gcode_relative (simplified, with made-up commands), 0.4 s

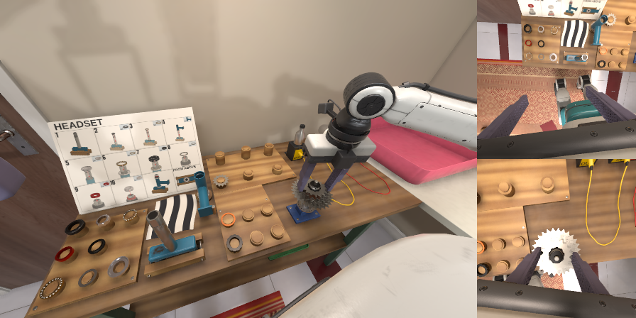R 315 -371 125, 9 -5 -99, -45 -89 1, 69. L 304 154 385, 0 0 -100, 0 -100 0, 128. Base. Camera 146 -39 474, 68 -35 -64, -46 -89 0

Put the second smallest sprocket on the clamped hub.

T1 G91 G1 X-0.2 Y0.1 Z-0.7 A0.0 B0.0 C0.0 S80.1
